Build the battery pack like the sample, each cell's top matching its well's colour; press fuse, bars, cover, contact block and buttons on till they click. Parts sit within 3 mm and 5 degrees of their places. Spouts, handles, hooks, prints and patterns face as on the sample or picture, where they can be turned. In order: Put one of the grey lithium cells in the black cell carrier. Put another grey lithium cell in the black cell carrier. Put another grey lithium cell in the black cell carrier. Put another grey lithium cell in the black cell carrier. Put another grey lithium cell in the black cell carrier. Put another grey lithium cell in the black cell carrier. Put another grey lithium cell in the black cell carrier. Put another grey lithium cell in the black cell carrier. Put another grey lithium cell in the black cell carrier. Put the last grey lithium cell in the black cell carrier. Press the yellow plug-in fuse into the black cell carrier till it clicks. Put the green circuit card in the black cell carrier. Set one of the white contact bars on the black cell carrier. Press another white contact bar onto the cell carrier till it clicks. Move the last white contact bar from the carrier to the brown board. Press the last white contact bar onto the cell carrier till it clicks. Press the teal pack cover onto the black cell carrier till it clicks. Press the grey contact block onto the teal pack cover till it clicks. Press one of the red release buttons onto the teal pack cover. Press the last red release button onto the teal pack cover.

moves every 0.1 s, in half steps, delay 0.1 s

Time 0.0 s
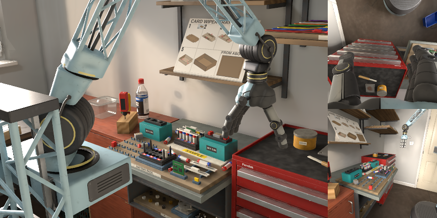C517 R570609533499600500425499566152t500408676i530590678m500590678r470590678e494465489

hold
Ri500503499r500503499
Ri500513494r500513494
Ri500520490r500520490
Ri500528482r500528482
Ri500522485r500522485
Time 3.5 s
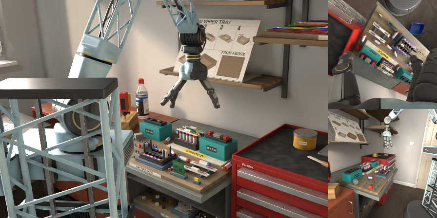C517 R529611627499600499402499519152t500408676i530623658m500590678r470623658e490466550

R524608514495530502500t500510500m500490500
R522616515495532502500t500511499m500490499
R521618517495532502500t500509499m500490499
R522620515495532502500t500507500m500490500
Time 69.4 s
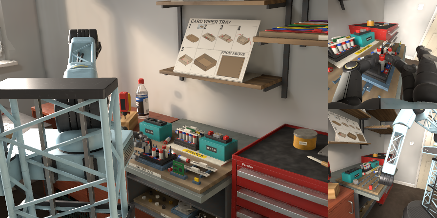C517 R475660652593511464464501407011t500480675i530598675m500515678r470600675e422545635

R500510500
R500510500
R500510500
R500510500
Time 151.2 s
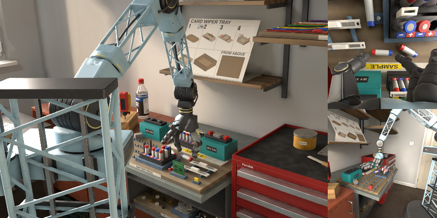C517 R522672649499600500434499576071t500452676i530625657m500547678r470625657e499502598

R500524500t500502500m500498500
R498516499t500505500m500495500
R500508500
Rt500505500m500495500
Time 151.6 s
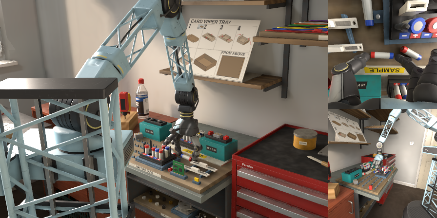C517 R522677649498600499434499576069t500453676i530625657m500545678r470625657e501505600

Rt500505500m500495500
Rt500501500m500495500
Rt500504499i500499501m500494499
Rt500511497i500494505m500484496r500496503
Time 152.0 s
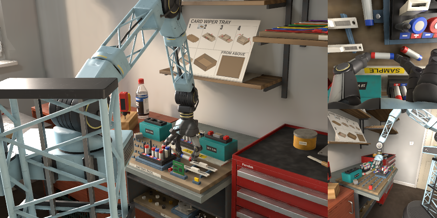C517 R522677649498600499434499576062t500456676i530625657m500541679r470625657e501505600

Rt500518496i500493506m500474493r500492506
R500494500t500519496i500492506m500473493r500493506
R501468498t500519496i500492506m500472493r500492506
R500440496500506500500t500519496i500492506r500492506
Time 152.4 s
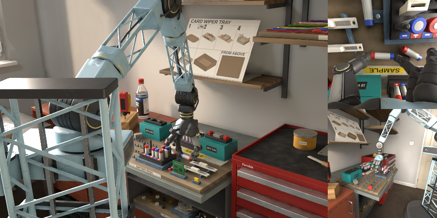C517 R522676649498600499434499576059t500458676i530617663m500540678r470618663e501505600

R502428486500520500500i500492505r500492506
R502434475500534500500i500492505r500492505
R504450465500548500500i500492505r500492505
R504464458502560501500i500492505r500492505
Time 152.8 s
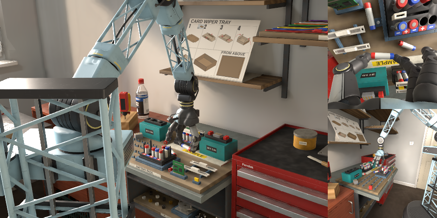C517 R522662645499600500449499586058t500458676i530608669m500540678r470608670e496495593

R504476454502564501500i500492505r500492504
R506482453501566498500i500492504r500494503e466474493
R505488455501566498500e467478497
R503490456501566498500r500496502e474482496
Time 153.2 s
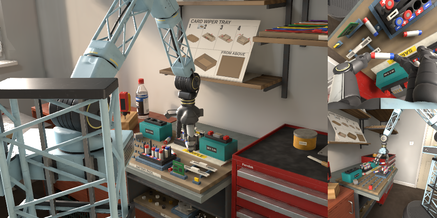C517 R524657636500600502496498600058t500458676i530598675m500540678r470599674e490487589

R506492453500566500500i500497501r500496502e476484495
R507492455502564501500e477486497
R505494457503564499500e479488498
R505494457501564498500
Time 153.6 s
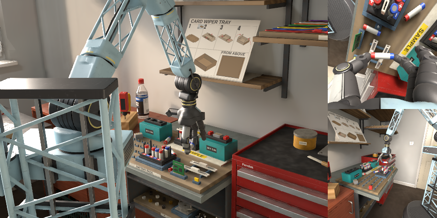C517 R525655626501600503544497590058t500458676i530595676m500540678r470596676e485484588

R507494455500566500500
R509496456500566500500
R507498455501566498500
R507496457501566498500
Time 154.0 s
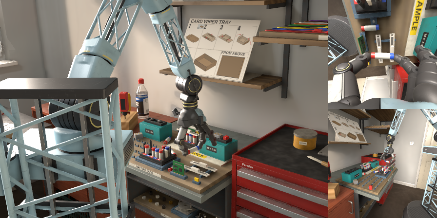C517 R527654617504600502581496558058t500458676i530595676m500540678r470596676e481481587

R507496457501564498500
R509498456502564501500
R508502458502566501500
R510504459500566500500
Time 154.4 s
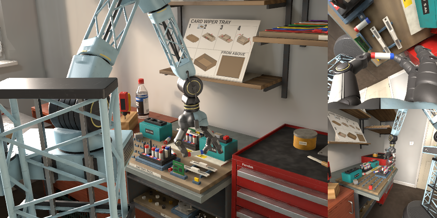C517 R529654607505600502599495512058t500458676i530594676m500540678r470596676e479480587

R512508460500564500500
R516512461502564501500
R520518461501566503500
R521526463501564503500
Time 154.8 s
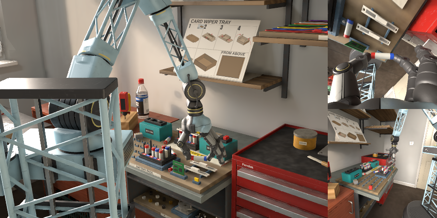C517 R532656599505600500593495463058t500458676i530594676m500540678r470596676e479482589

R520536467501562503500
R519546469501556503500
R517558474501544503500e550546520
R511568483499530502500
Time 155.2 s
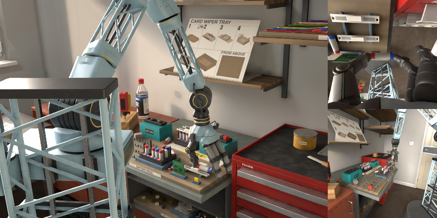C517 R536665592502600499568498427058t500458676i530594676m500540678r470596676e486488593

R506560491500516500500
R501544498t500514497m500479495r500499500
R501522498t500505499m500493499
R500508500t500499500m500500501r500501500
